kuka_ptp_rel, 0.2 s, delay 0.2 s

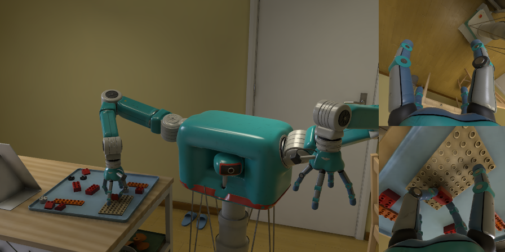R joints 73 105 -86 138 90 -67 115, 291 -396 36, 0 0 -100, 41 -91 0, 24, tips 0 -19 122, 76 0 122, 0 19 122, -77 0 122. L joints 145 93 -124 96 -60 101 -67, 386 447 309, 0 0 -100, 0 -100 0, 126, tips 0 73 123, 73 0 123, 0 -73 123, -73 0 123. Torso joints 401. Base. Camera 1367 673 779, -80 -53 -29, -55 84 0

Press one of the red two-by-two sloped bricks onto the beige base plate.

R: PTP_REL {A1 -0.84, A2 -0.38, A3 -0.44, A4 -0.10, A5 -1.10, A6 0.85, A7 0.32}
R: GRIP(9.9)
L: PTP_REL {A1 0.07, A2 -0.07, A3 0.04, A4 0.08, A5 0.05, A6 0.03, A7 0.16}
